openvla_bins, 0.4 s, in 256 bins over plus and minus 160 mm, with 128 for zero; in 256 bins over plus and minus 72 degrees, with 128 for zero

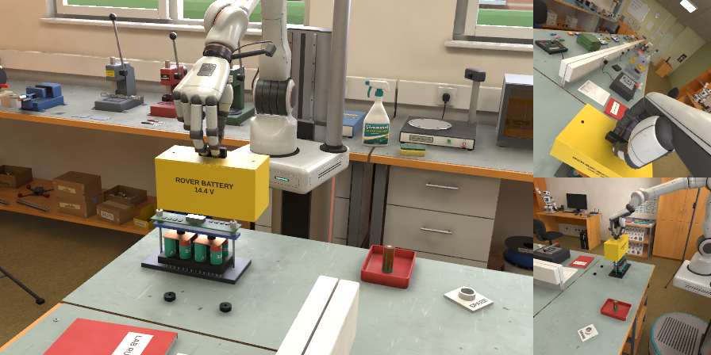R -119 -68 1319, -2 95 32, -32 29 -90, 8, tips 21 51 176, 34 80 178, 9 81 178, -15 61 79, -31 60 72. Base. Camera 686, 2 -94 -33

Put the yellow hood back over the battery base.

99 123 146 126 129 128 0 128 128 128 128 128 128 128 128 128 128 128 128 128 128 128 128 128 128
